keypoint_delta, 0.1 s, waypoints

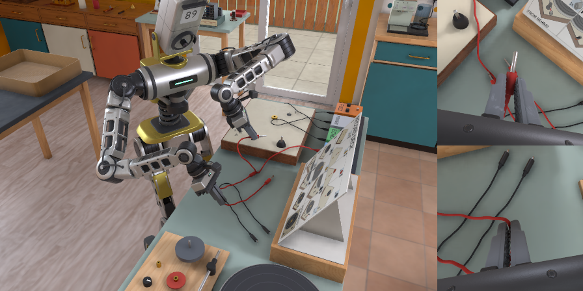R 2 863 903, 54 82 -20, -35 0 -94, 4. L 119 734 1106, 55 83 5, 8 0 -100, 13. Base. Camera 948, -1 58 82, 100 1 0

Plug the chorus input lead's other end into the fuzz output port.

R468492458496501498500501506 L500501500500500511502500486 B500500500
